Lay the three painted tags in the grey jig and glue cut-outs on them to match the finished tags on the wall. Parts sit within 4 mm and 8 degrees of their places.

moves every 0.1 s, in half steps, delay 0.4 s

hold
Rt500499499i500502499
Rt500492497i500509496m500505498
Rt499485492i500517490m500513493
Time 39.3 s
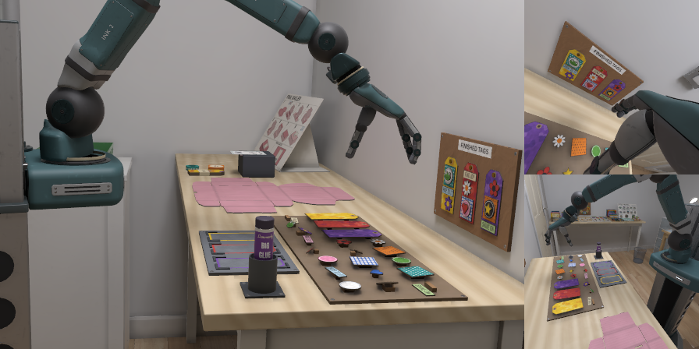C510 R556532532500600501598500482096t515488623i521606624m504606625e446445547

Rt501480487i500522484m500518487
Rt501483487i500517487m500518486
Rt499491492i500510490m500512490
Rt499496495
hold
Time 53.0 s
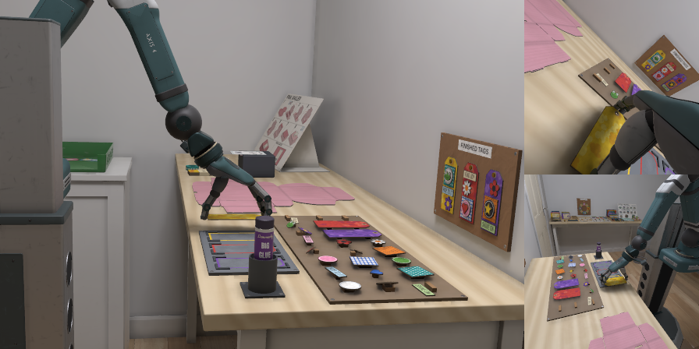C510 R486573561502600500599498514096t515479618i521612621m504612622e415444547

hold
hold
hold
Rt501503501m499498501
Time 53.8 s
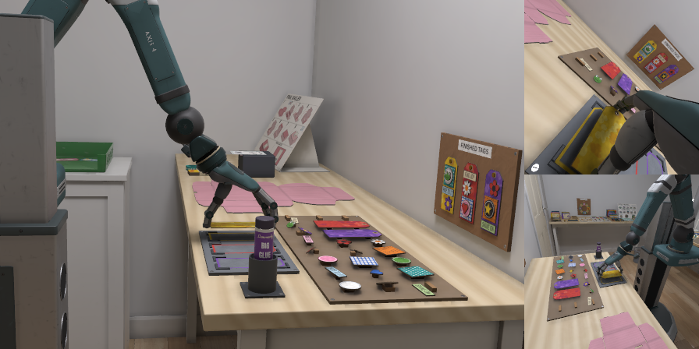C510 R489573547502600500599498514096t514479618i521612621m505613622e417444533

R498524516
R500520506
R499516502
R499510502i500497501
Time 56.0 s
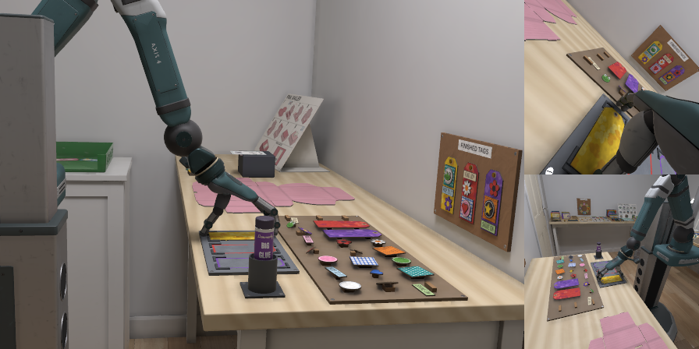C510 R488579550503600501599497516096t515473615i521621615m504620616e422447535

R581484501500504500500t500502501
R598492501
R604492501499502502500
R605492499499502502500
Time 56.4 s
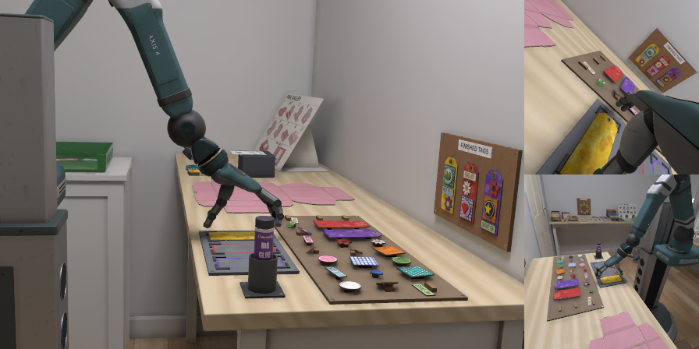C510 R491573550503600501599497516096t515475615i521619615m504621616e418445534

R605492499500502500500
R605494499500502500500
R603494498500502500500
R599492499
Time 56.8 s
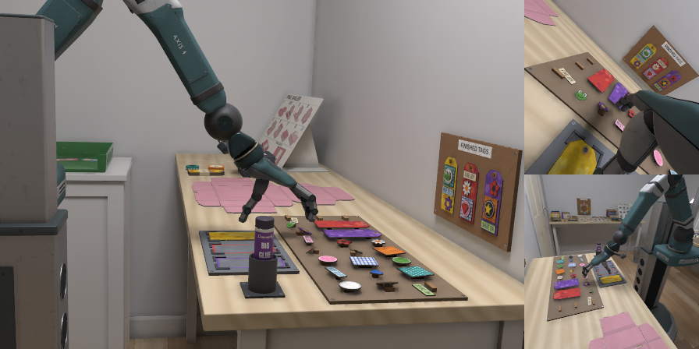C510 R510571551502600501599498514096t515477616i521618616m504620616e426450534

R592494500501502498500
R573494500
R549496499
R524498498
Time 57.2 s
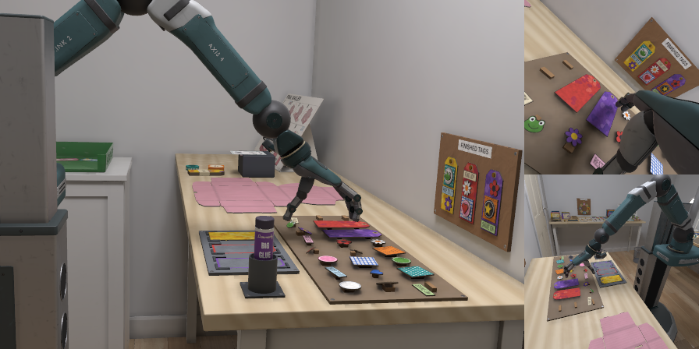C510 R533569550500600500599500512096t515477616i521618616m504620616e437460535

hold
hold
R500498500500500500500
hold
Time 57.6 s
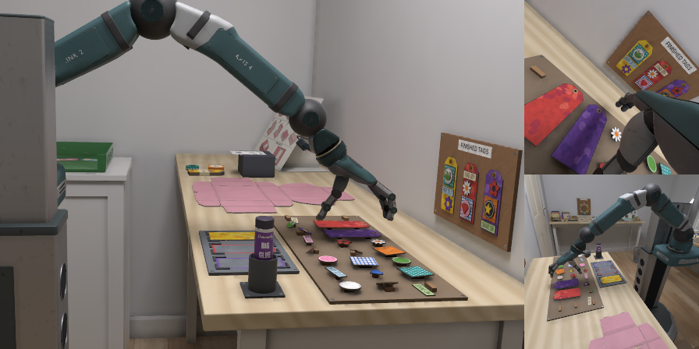C510 R549568551500600500599500511096t515477616i521618616m504620616e445470535

hold
B501500500
B510500500
B525500500
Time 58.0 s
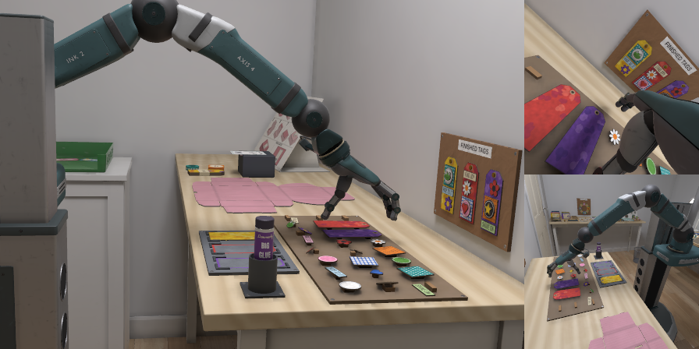C510 R550568550501600500599499511096t515477616i521618616m504620616e446471535

R498500506 B539500500
B547500500
B546500500
B537500500
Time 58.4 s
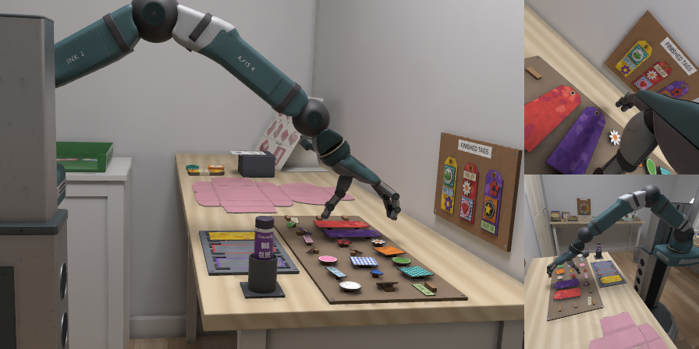C510 R550568551501600500599499511096t515477616i521618616m504620616e446471536

B521500500
hold
hold
hold
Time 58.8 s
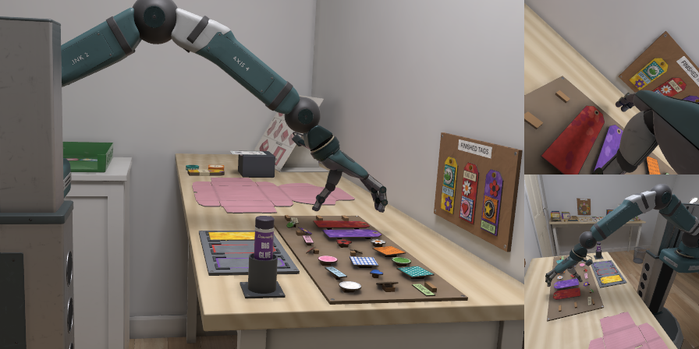C510 R547568571501600500599499511096t515477616i521618616m504620616e442471555

hold
hold
hold
R500514500
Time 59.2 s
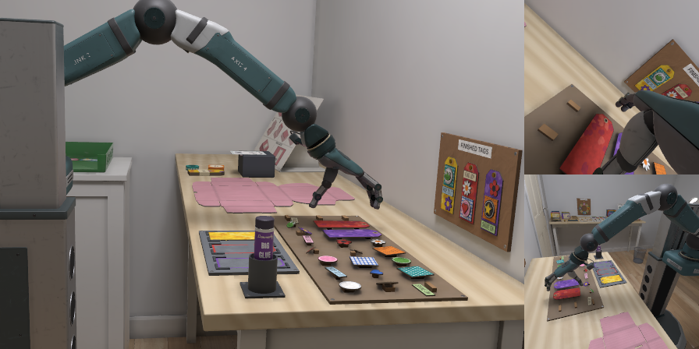C510 R546568575501600500599499511096t515477616i521618616m504620616e442471560

R499528502
R500534500
R498532499
R498528499
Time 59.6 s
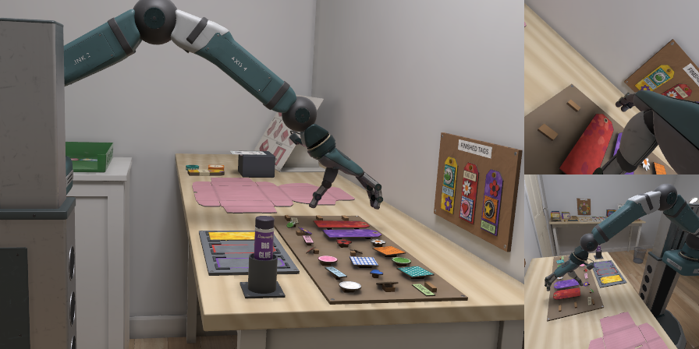C510 R546568575501600500599499511096t515477616i521618616m504620616e442471560

R500524500
R500518500
R500510500
hold
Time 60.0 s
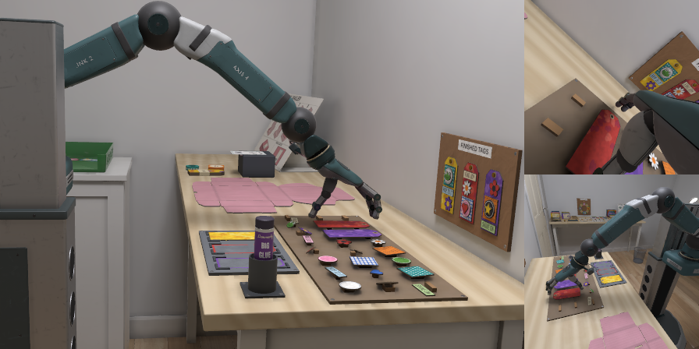C510 R546575575501600500599499511096t515477616i521618616m504620616e444474560

hold
Rt500499500i500497502m500497503
Rt500502502m500491507
Ri500497502m500496503
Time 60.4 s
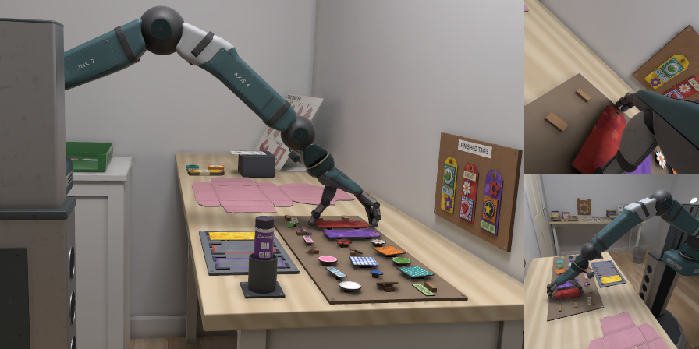C510 R546579575501600500599499511096t515477616i521618616m504620616e445476560

Rt500503502i500497502m500495503
Ri500498502
Ri500497502m500497502
Rt500498499i500498501m500499500
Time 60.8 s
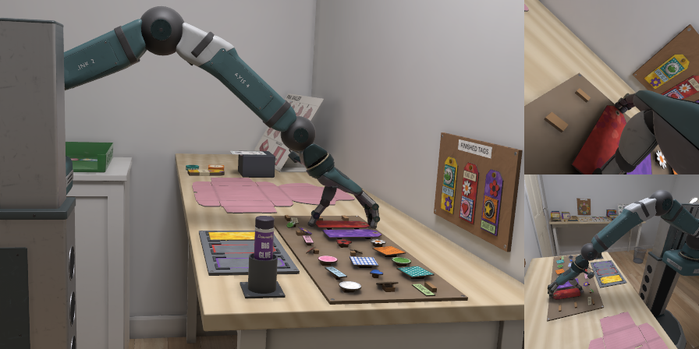C510 R546579575501600500599499511096t515477617i521616618m504615621e445476560

Rt500502501i500499500m500498500
Rt500503501
Rt500505502
Rm500498501
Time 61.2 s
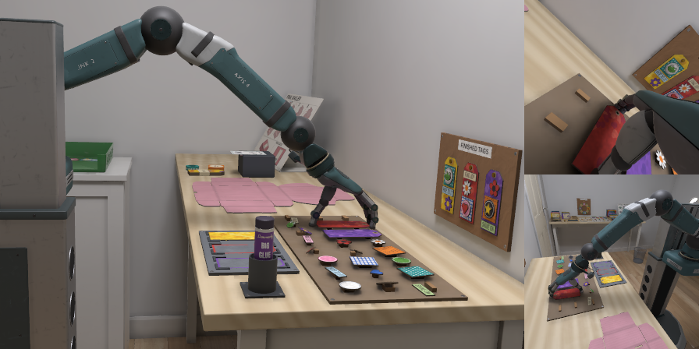C510 R546578575501600500599499511096t515478618i521614619m504614622e445476560

Rt500503501
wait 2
R500494500
R498484499
R489472500
R477464500
R448476497
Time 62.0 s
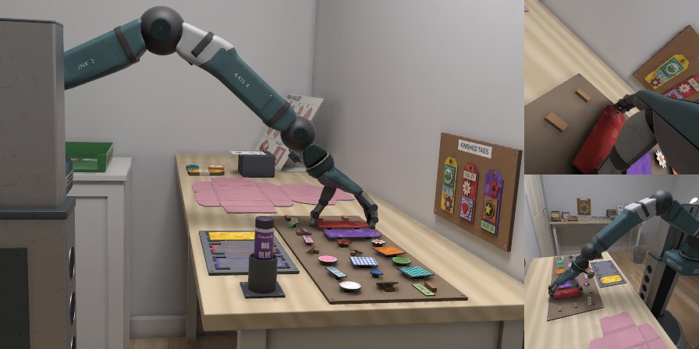C510 R546578575501600500599499511096t515480618i521614619m504614622e445476560

R421490494
R406498494
R400502494500498500500
R395504495
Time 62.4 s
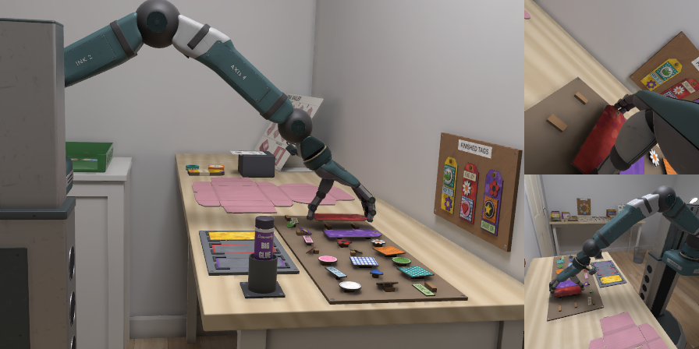C510 R543573575501600500599499511096t515480618i521614619m504614622e442471560

R393502494
R395502495499498502500
R397504495
R401504495
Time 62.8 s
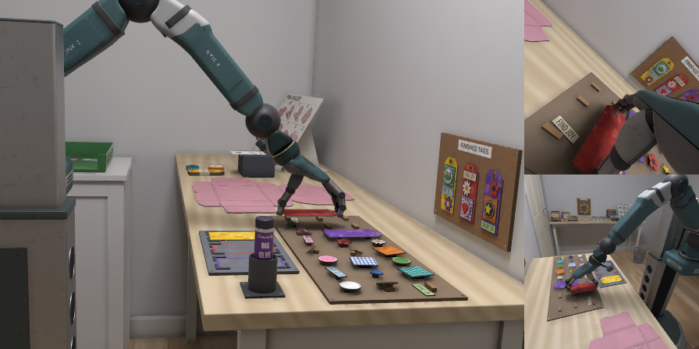C510 R524572574502600500599498512096t515480618i521614619m504614622e432459559

R410502496500498500500
R429502497
R451502499
R477500500
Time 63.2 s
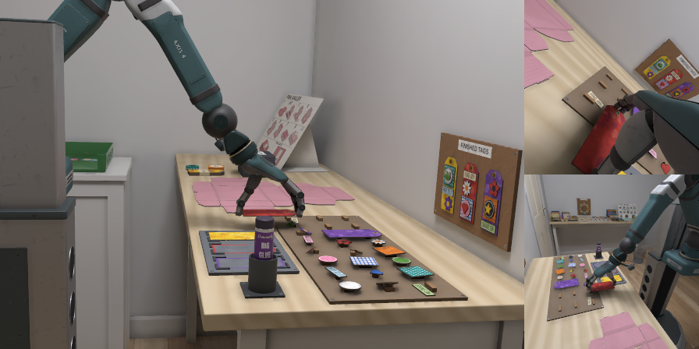C510 R501573573502600500599498513096t515480618i521614619m504614622e421449558

R494500500
R500500500499500502500
R500500500
B499500500
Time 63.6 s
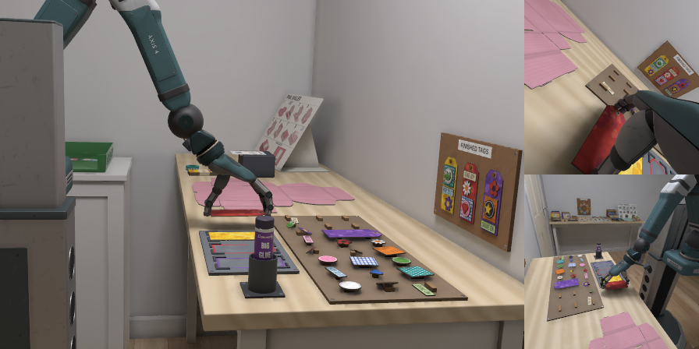C510 R485573572502600500599498514096t515480618i521614619m504614622e413444558

B492500500
B479500500
B465500500
Rt499502500i500498501 B453500500
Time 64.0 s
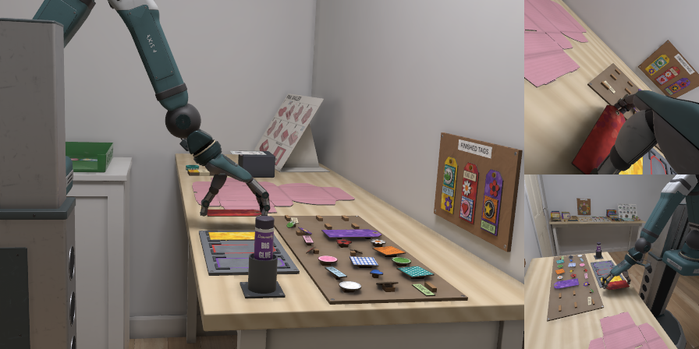C510 R484573572502600500599498514096t515480618i521614619m504614622e413444558

B445500501
B441500501
B442500500
B447500500
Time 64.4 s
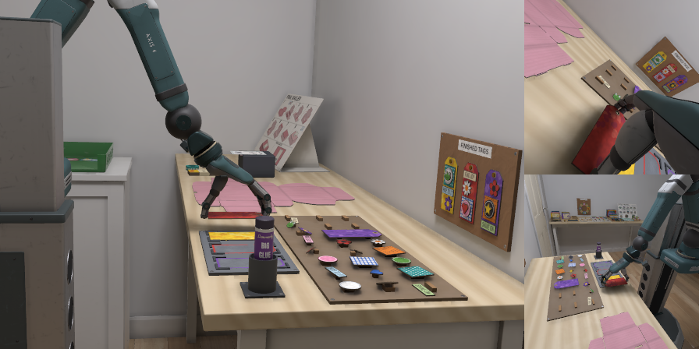C510 R486573563502600500599499514096t515480618i521614619m504614622e414444549

B456500500
B468500501
B483500500
hold
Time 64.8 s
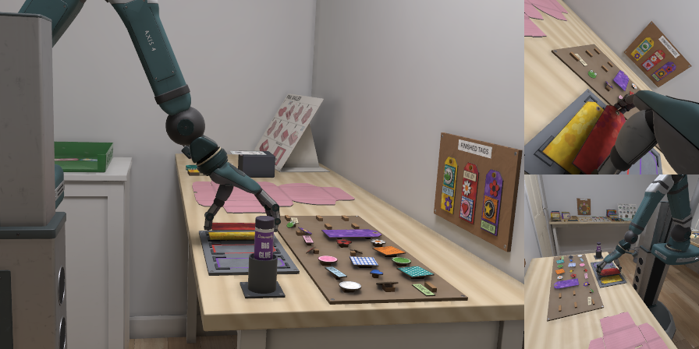C510 R490573539501600500599499514096t515480618i521614619m504614622e418444525

hold
hold
hold
hold
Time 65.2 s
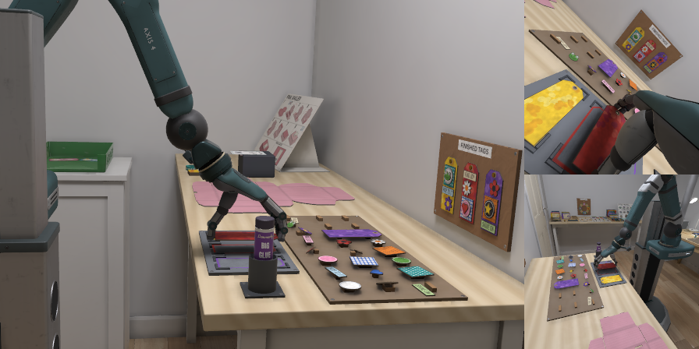C510 R492573524501600500599499514096t515480618i521614619m504614622e421444511

hold
R496502509501498498500
R495506519501496498500
R494512521501496498500
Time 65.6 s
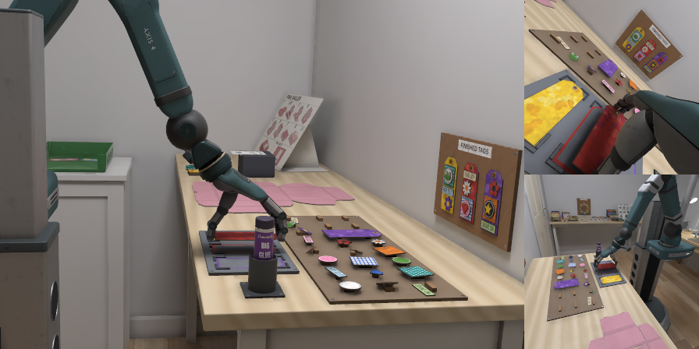C510 R492573525501600500599499514096t515480618i521614619m504614622e421444511

R496518516501498498500t501502501
R497520507
R499520504
R499516502500500500500
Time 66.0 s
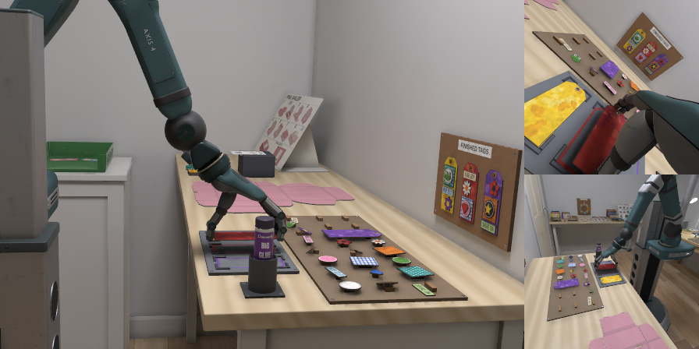C510 R492574527502600500599498516096t515480618i521614619m504614622e421444512

R502508501t499501501
R500504500t500501500i500499500m500499500
Rt497500499i500501499m500501499
R500504500t502497499i500504498m500504498
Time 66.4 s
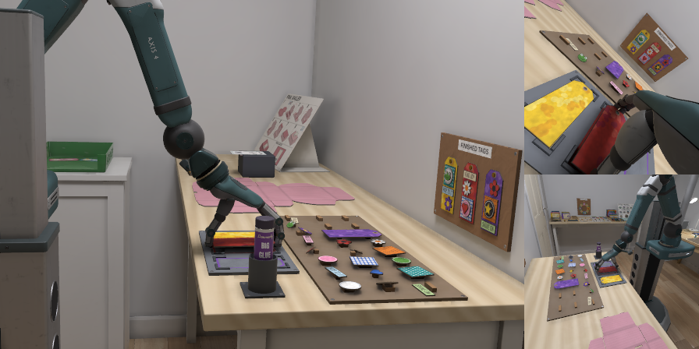C510 R491578529503600501599497517096t516480618i521614619m504614622e425446513

Rt501495497i500505496m500505497
Ri500504498
Ri500502499
Rt499499498
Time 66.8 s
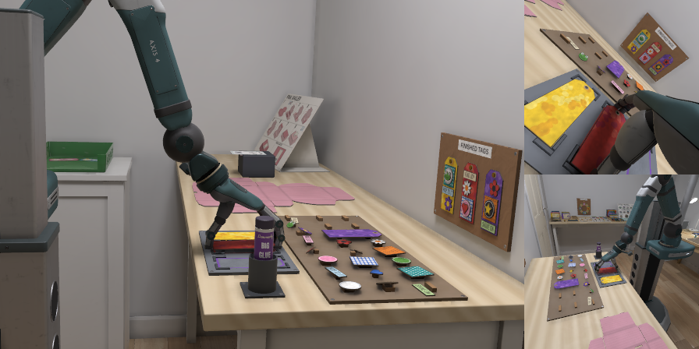C510 R491579529503600501598496517096t516479618i521614619m504614621e425447513

Rt499500500m500503498
Rt499499500
Rm500502499
hold
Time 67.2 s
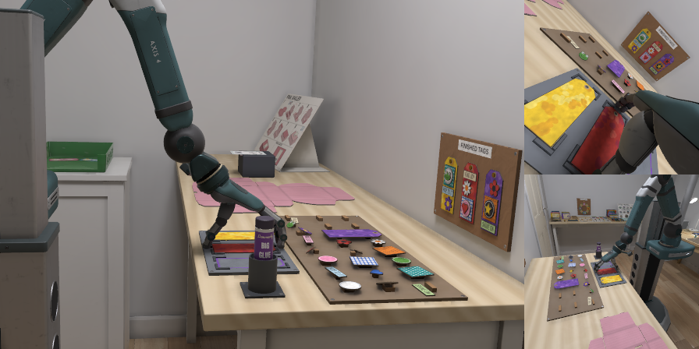C510 R491579529503600501599497517096t517475615i521619616m504619618e426447513

hold
R500492500m500499500
R502482501t500501500i500499500m500498500
R508470501m500498501
R522464504
R551472511
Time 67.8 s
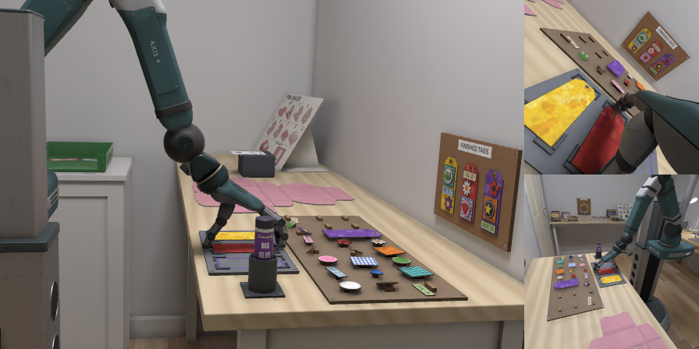C510 R491579529503600501599497517096t516474615i521619616m504621617e426447513

R580482515
R595492519499500502500
R602494519
R602492519500498500500
